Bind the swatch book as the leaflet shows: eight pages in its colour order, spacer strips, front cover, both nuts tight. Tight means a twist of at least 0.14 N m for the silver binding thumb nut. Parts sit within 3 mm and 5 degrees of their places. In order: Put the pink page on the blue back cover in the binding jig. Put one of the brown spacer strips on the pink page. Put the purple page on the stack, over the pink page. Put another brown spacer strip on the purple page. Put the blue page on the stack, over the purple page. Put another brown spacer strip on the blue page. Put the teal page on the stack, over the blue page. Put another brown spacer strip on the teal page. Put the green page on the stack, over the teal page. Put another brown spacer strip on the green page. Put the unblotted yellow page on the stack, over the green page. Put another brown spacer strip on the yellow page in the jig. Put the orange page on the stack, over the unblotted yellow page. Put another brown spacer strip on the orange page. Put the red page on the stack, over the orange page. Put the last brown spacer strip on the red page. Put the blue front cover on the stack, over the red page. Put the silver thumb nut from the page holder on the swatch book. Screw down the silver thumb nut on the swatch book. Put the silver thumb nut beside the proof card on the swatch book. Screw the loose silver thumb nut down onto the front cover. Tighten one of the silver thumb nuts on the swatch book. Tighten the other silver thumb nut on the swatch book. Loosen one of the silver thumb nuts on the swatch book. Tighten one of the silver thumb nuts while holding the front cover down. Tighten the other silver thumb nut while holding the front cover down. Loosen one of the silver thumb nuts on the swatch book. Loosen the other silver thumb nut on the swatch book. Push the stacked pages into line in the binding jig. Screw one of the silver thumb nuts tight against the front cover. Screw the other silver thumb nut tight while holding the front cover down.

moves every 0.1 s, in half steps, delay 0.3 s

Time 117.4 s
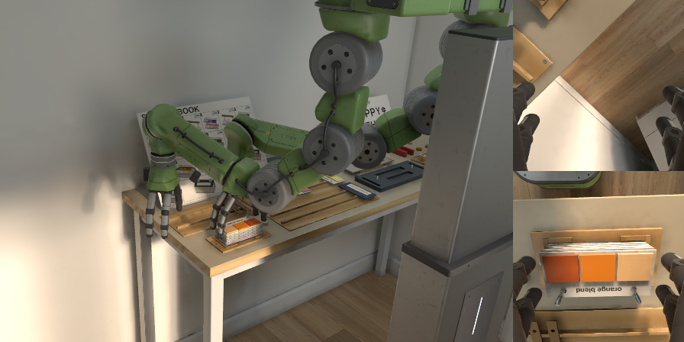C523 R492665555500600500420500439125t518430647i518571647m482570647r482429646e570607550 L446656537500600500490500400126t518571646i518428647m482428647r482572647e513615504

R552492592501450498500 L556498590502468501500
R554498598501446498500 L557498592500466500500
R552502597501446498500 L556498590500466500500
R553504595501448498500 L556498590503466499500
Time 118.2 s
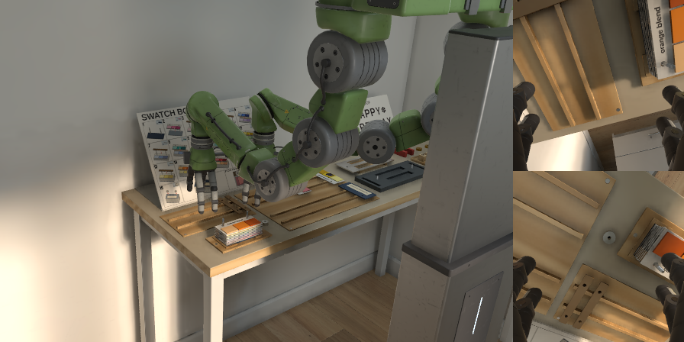C523 R508656586500600500467500406125t518430647i518571647m482570647r482429646e580607561 L467656573500600499536499407126t518571646i518428647m482428647r482572647e516616517

R551518594503448499500 L532530554503480499500
R550516593502448501500 L515550522502492501500
R551514591502448501500 L505548503
R548514588503450499500 L500534496
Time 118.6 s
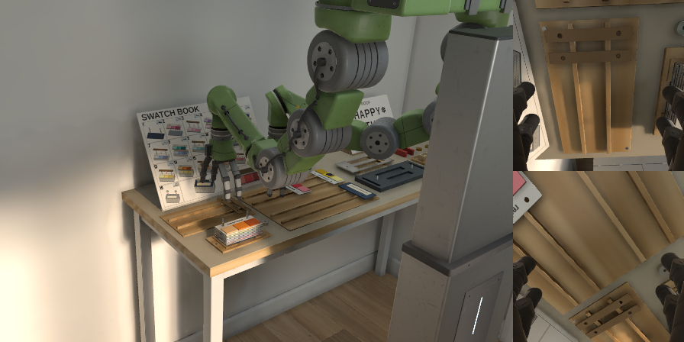C523 R519659606500600499506499400125t518430647i518571647m482570647r482429646e585607568 L479657592500600499558499418126t518571646i518428647m482428647r482572647e518613528

R542514577503456499500 L500518496503500499500
R536516563503464499500
R524518540502476501500
R513518523502488501500
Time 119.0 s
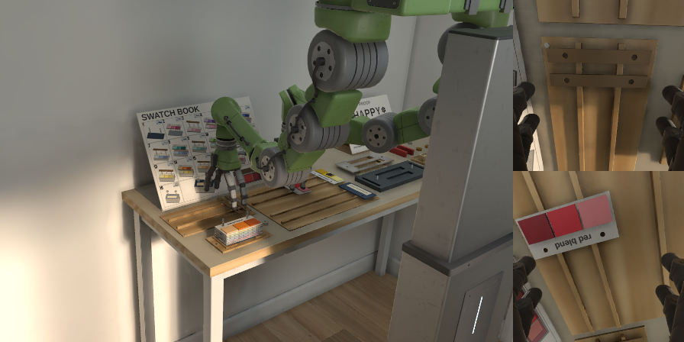C523 R530663627500600499544499410125t518430647i518571647m482570647r482429646e588605576 L481666595500600499561500421126t518571646i518428647m482428647r482572647e519614529

hold
R503500499
hold
hold
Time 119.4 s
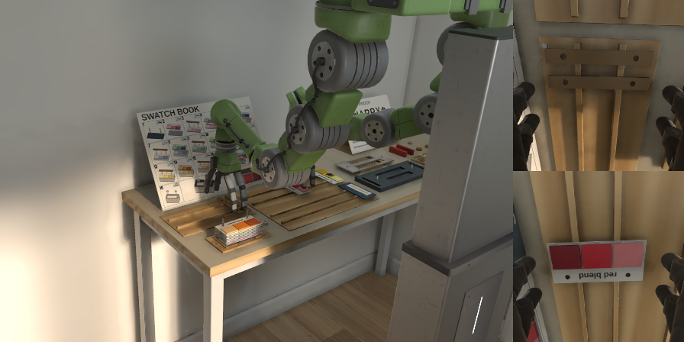C523 R535667637500600499561500420125t518430647i518571647m482570647r482429646e589605581 L481667595500600500561500421126t518571646i518428647m482428647r482572647e519614528

L501506498
L501516498
L501524498
L501526498
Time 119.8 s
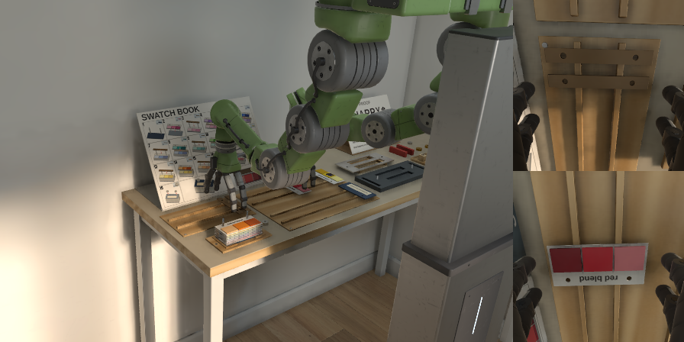C523 R535667637500600500561500420125t518430647i518571647m482570647r482429646e589605581 L480667595500600500561500421126t518571646i518428647m482428647r482572647e519614528

L501524498
L501516498
L501508498
hold
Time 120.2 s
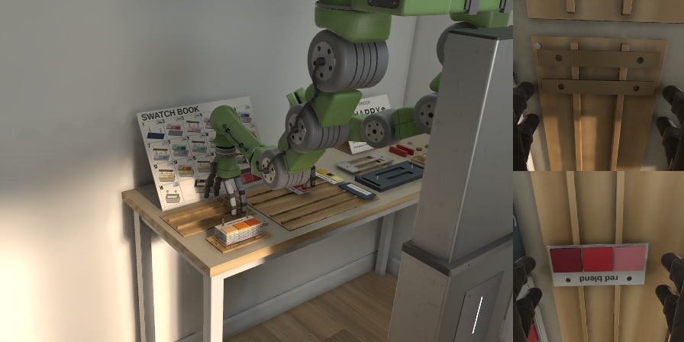C523 R535667637500600500561500420125t518430647i518571647m482570647r482429646e589605581 L480672595500600500561500421126t518571646i518428647m482428647r482572647e519614528

hold
Lt500497500i500502500m500503500r500497500
Lt500494500i500504500m500505500r500495500
Lm500505500
Lt500496500i500504499m500505500r500496500
Lt500500501i500499500m500501500r500499500
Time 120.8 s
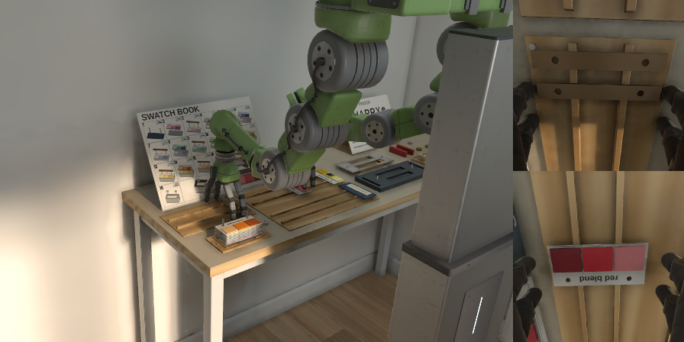C523 R535667637500600500561500420125t518430647i518571647m482570647r482429646e589605581 L480675595500600500561500421126t518571646i518429647m482429647r482571647e519615528

Lt500498502i500505502m500505502r500495502
Lt500496502i500509503m500508502r500492502
Lt500494501i500511502m500509502r500491502
Lm500507501
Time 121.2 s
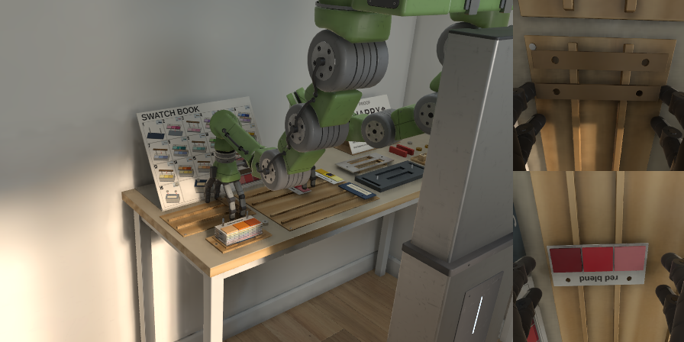C523 R535667637500600500561500420125t518430647i518571647m482570647r482429646e589605581 L480675595500600500561500421119t518566646i518432646m482435647r482565647e519615528

Lt500493501m500503500r500496500
Lm500501500r500498500
L502500496r500499500
L502488496t500494501i500509502
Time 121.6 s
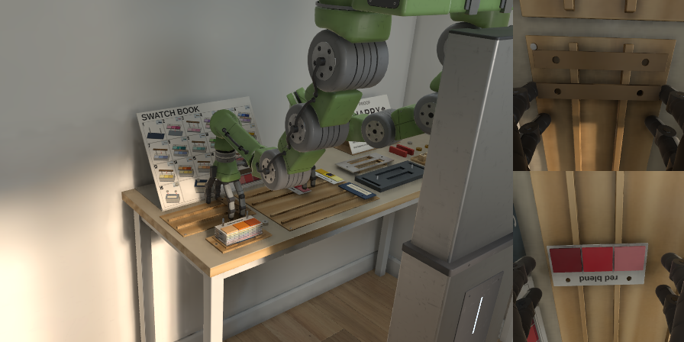C523 R535667637500600500561500420125t518430647i518571647m482570647r482429646e589605581 L480674595500600500561500421116t518566647i518434647m482441648r482559649e519615528

L501474498t500495501i500508502m500499500r500501500
L500454500t500496501i500506502m500501500r500501500
L501438498500502500500t500497501i500505501m500499500
L503428490500510500500i500504501r500502500
L504428484500520500500t500498501m500498500
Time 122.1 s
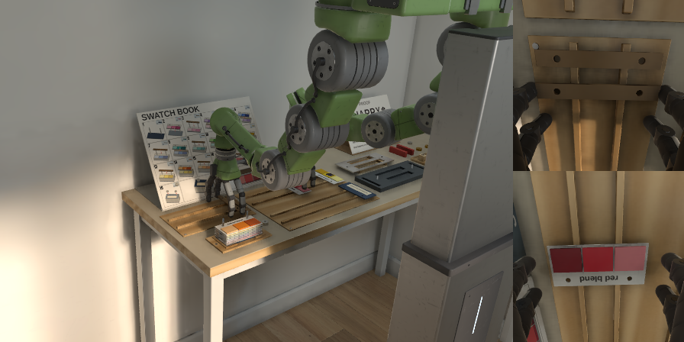C523 R535667637500600500561500420125t518430647i518571647m482570647r482429646e589605581 L480672595500600500561500421116t518565647i518434647m482441648r482558648e519615528

L506452476498534499500t500497501m500499500
L506482467498544499500t500495501i500506502m500502500r500498500
L508498461498550499500t500494501i500508502m500504500r500496500
L509500462498552499500t500494501i500509502r500496500
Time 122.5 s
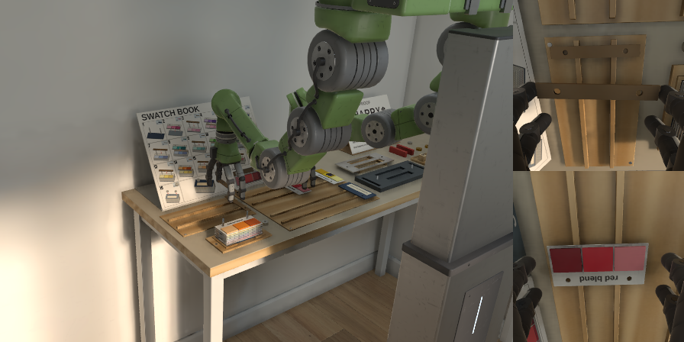C523 R535667637500600500561500420125t518430647i518571647m482570647r482429646e589605581 L481658593500600501555501416117t518566647i518433647m482440648r482560648e519614528

L508500464498552499500t500492501i500511502m500505500r500495500
L508498464499550502500t500493500m500503500r500497500
L509498462499550502500t500494500i500508501m500499500r500500499
L509500462498552499500t500496501i500506501m500496500r500503500
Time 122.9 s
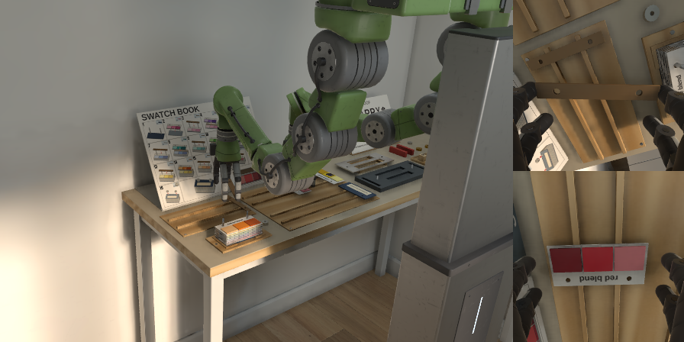C523 R535667637500600500561500420125t518430647i518571647m482570647r482429646e589605581 L482656586500600500521500402116t518565647i518433647m482443648r482557648e521615523

L508500464498552499500t500497501i500505501m500495499r500505499
L508500464500550500500i500504501m500496499r500505499
L508500464500550500500t500497501m500497499r500504499
L508500464498550499500i500503500m500497499
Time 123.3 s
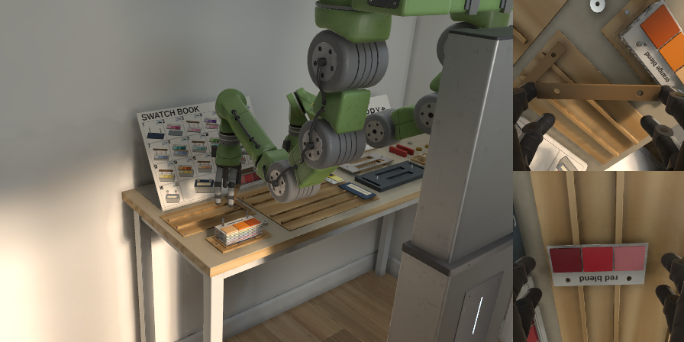C523 R535667637500600500561500420125t518430647i518571647m482570647r482429646e589605581 L484655578500600500483500402116t518565646i518433647m482444648r482555648e524617516

L508498464498550499500t500498501r500502500
L508500464500548500500t500498500r500502500
L508504468500542500500i500503501m500499500
L506510476499534502500
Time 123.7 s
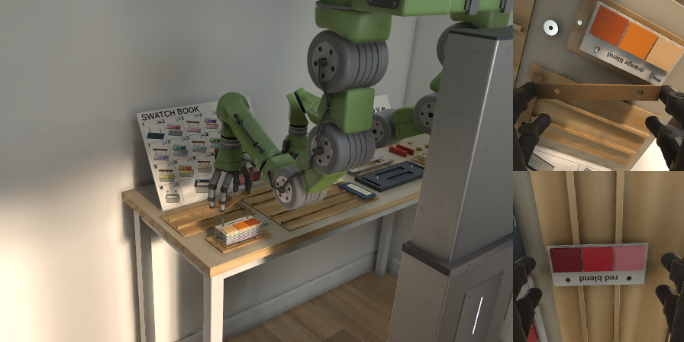C523 R535667637500600500561500420125t518430647i518571647m482570647r482429646e589605581 L485656570500600500447500415117t518566647i518433646m482440647r482560647e527618510

L503518486499522502500m500499500
L504524493
L501514498
L501504498t500497501i500504501m500501500r500499500
